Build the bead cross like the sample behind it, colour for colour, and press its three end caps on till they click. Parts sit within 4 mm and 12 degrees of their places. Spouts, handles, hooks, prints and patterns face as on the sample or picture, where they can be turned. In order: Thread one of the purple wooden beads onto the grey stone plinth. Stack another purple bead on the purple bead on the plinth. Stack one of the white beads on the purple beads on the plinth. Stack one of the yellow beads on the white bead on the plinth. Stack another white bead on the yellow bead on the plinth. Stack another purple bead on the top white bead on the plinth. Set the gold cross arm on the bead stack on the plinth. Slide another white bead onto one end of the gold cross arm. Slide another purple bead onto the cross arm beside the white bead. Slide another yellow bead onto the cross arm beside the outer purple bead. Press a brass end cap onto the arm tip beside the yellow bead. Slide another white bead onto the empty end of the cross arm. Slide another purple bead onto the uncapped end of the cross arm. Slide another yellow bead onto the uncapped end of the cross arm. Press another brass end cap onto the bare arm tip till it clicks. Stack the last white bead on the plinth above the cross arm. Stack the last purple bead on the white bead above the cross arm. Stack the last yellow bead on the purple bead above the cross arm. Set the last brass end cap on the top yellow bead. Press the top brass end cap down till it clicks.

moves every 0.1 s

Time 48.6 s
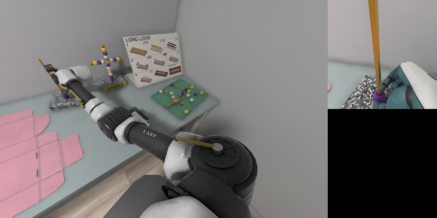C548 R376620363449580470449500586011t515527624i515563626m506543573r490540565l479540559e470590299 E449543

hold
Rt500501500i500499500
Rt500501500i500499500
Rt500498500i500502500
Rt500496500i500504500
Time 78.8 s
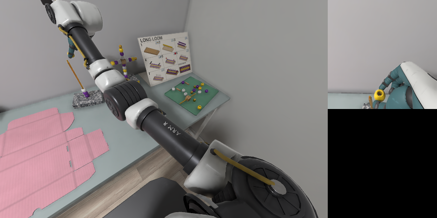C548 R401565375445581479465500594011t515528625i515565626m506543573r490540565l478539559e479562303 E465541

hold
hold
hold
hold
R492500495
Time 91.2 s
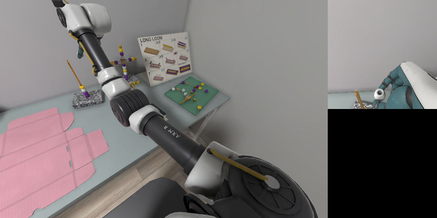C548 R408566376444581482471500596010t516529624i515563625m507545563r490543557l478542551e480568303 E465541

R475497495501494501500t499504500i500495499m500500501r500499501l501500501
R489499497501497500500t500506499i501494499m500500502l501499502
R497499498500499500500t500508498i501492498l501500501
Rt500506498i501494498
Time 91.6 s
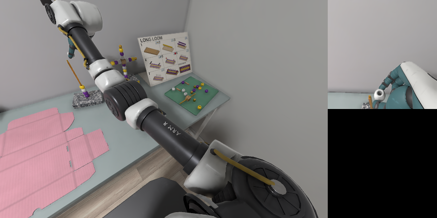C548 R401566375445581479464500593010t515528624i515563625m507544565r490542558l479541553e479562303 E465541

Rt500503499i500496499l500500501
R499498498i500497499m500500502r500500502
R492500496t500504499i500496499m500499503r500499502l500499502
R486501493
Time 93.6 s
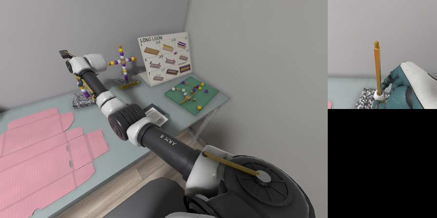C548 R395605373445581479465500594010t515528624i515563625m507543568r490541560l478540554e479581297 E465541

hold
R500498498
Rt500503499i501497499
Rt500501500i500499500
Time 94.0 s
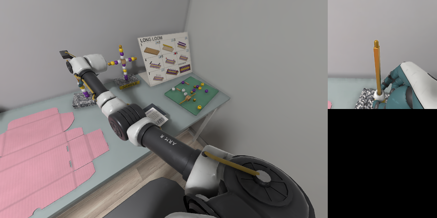C548 R395605373445581479465500594010t515528624i515563625m507543568r490541560l478540554e479581297 E465541

Rt500499500i500501500
Rt500497500i500503500
Rt500495500i500505500
Rt500493500i500508500m500500502r500500502l500500502
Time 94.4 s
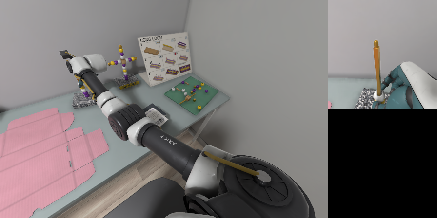C548 R395605373445581479465500594013t515526624i515565625m507543568r490541560l478540554e479581297 E465541

Rt500496500m499500504r500498503l501498503
Rm499500505r500498503
R502497499r500499503l501499503
R510495502m500500502
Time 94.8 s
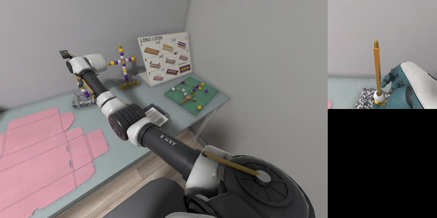C548 R395605373445581479465500594022t515521624i515573625m506543573r490539563l479538558e479581297 E465541

R520492505m500500502
R531489509499502500500r500501502
R540488511498504501500l500500501
R546488512497506501500
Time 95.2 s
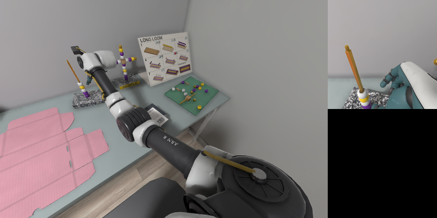C548 R407601377444580480468501595022t515521624i515573625m506543574r491540566l479539559e484588299 E465541

R550489512496508501500
R551491512496508500500
R551494513496508500500
R551496513496509501500
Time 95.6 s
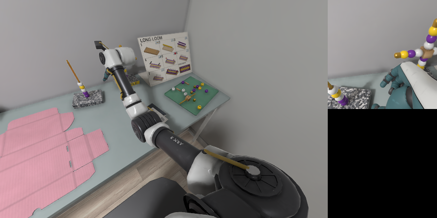C549 R426598383441579482478506597022t515521624i515573625m506543574r490540566l479539560e494596303 E465541

R552497512497509501500
R552498512497508500500
R551499512498508500500
R551501512498508500500
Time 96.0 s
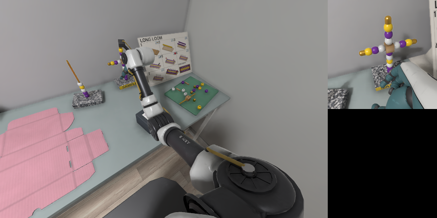C549 R451597389438577487493510599022t515521624i515573625m506543574r490540566l479539560e508602308 E465541

R552502512498508500500
R551502512499508500500
R551503512499508500500
R551504512499508499500
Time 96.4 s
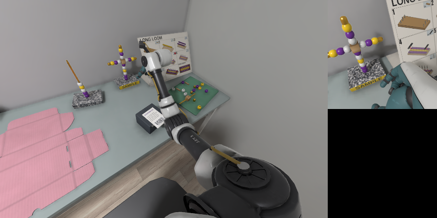C549 R474599396436577493505513599022t515521624i515573625m506543574r490540566l479539560e526606311 E465541

R551504511499508499500
R551505511500508500500
R551506512500508500500
R550506511500507499500
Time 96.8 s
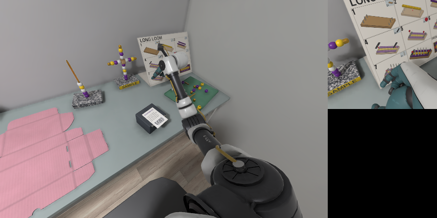C549 R496603401436577500517513598022t515521624i515573625m506543574r490540566l479539560e546606312 E465541

R550507511501507499500
R550507511501507499500
R551508511501507498500
R550509511502507498500
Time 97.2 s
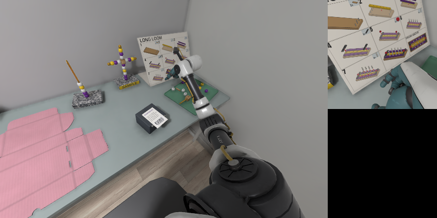C549 R518607407438578508527512596022t515521624i515573625m506543574r490540566l479539560e565602310 E465541

R550510511502507499500
R549510511502507499500
R549510511502506498500
R550511511502506498500
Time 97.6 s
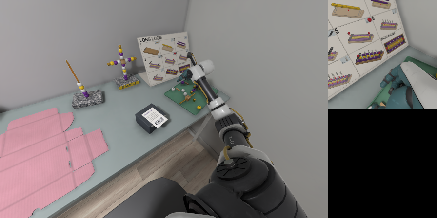C549 R537611412441579515536509593022t515521624i515573625m506543574r490540566l479539560e579596306 E465541

R549511511502506498500
R549513510503506498500
R548514510503505498500
R548515510503505497500
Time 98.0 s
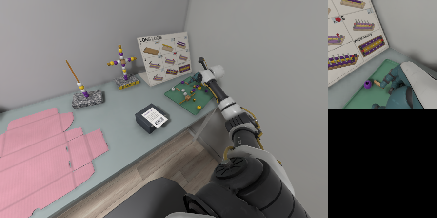C549 R561618419445580523544505590022t515521624i515573625m506543574r490540566l479539560e586591304 E465541

R545515510503505497500
R536518507503504498500
R524520504
R512520501501501499500
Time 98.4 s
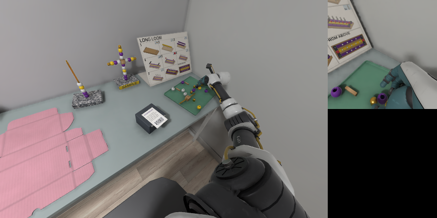C549 R576626423448581528549500587022t515521624i515573625m506543574r490540566l479539560e584592306 E465541

R503517499
R499509498
hold
R500498498
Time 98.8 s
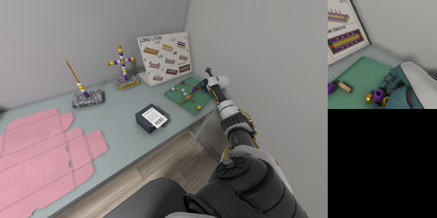C549 R578632423449581529549500587022t515521624i515573625m506543574r490540566l479539560e582594306 E465541

hold
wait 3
R499497497
Rt500499500
R499497498
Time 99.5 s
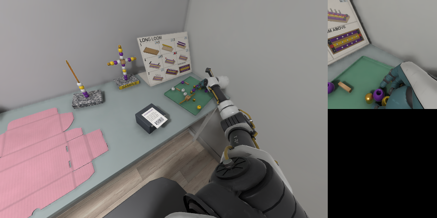C549 R578632423449581529549500587022t515521624i515573625m506543574r490540566l479539560e582594306 E465541

hold
hold
hold
Rt500505500i500496500
hold
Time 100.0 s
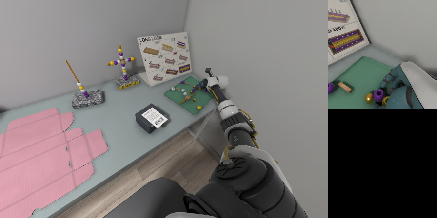C549 R578632423449581529549500587020t515522624i515571625m506543574r490540566l479539560e582594306 E465541

Ri500496500
Rt500504500i500496500
Rt500503500i500496500
Rt500503500i500496500
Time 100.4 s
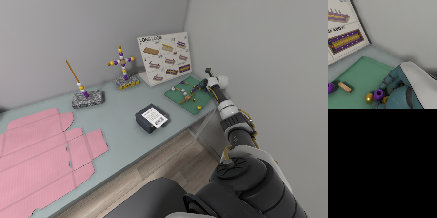C549 R578632423449581529549500587013t515527624i516567625m506543574r490540566l479539560e582594306 E465541

Ri500497499
Rt501513497i502487497m500500498r500500498l500501498
Rt500504499i500495499m500501500r499500500l500501500
Rt501514496i501486496m500500498r500500498l500501498
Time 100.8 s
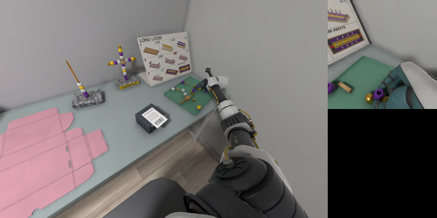C549 R578632423449581529549500587009t515529624i516564625m506543573r490540565l479539559e582594306 E465541

Rt502523492i503477491m500500497r500500497l500500497
Rt502522493i503479492l501500497
R499491497t502520494i503481493m500500497r500500497l501500498
R498481497t502517495i503484495m500500497r500500497l501501498
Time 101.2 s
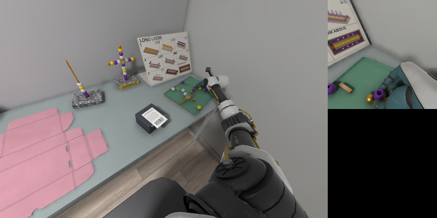C549 R578630423449581529549500587008t515530624i515563625m506543570r490540562l479540556e583593306 E465541

R490472495500499500500t502513496i502487496m500500497l500500498
R475468492500496500500t502510497i502489497m500500497r500500497l500500498
R462469488500494500500t501508498i501491498m500500497l500500498
R454472486500493500500t501506498i501493498m500500497r500501497l500501498
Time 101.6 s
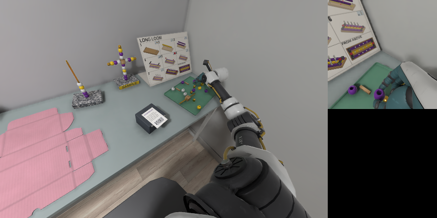C549 R566618420447581526544500590009t515530624i515564625m506544566r491540559l479540553e587590304 E465541

R451474485500493500500t501506499i501494499m500500497
R451477485500492500500t500504499i500495498m500501498l500501499
R450478486500492500500m500501500r499501500
R451479486500493501500i500495499r499501501l500500501
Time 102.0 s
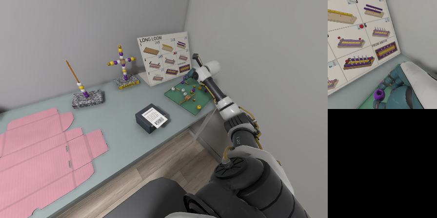C549 R544609414445581520534500594010t515529624i515564625m506544564r490541557l478541552e585593305 E465541

R450479486500493501500t501506499i501494499m500500502
R450480486500492500500t502511497i502489497m500500501r500501500
R450481486500492500500m500500499r500501499l500500499
R449481485500493500500t501509498i501490497
